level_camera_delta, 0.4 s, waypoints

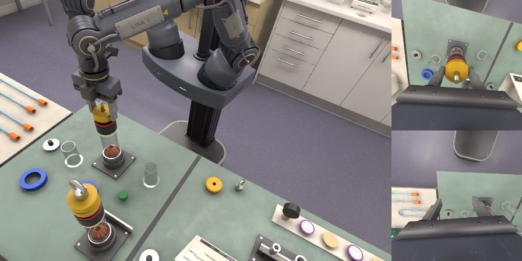R -285 520 708, 0 100 0, 93 0 -36, 74. L -198 509 494, 0 100 0, 93 0 -37, 58. Camera 762, 9 74 66, 99 -12 0

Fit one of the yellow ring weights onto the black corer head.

R500500500500500500500 L500504500500500500517
